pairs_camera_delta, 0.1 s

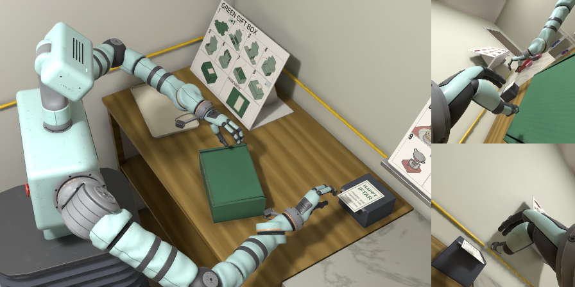R 310 149 1623, 77 -1 64, 36 -81 -46, 26, tips 12 19 105, 18 58 105, 3 59 105. L 50 -4 1788, 51 83 23, -59 14 80, 53, tips 13 -6 105, 17 -72 105, 4 -72 105. Base. Camera 1372, -2 -73 -69

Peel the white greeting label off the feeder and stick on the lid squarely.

R: position x=+26 y=-3 z=+11 rotation rx=+0.0 ry=+0.1 rz=+0.2 thumb thumb_x=+0 thumb_y=+0 thumb_z=-1 index index_x=+0 index_y=+0 index_z=+0 middle middle_x=+0 middle_y=+0 middle_z=+0 | L: position x=+1 y=+0 z=+1 rotation rx=-0.1 ry=+0.0 rz=+0.0 thumb thumb_x=+0 thumb_y=+0 thumb_z=+0 middle middle_x=+0 middle_y=+0 middle_z=+0 | base forward=+0 left=+0 turn_left=+0.0
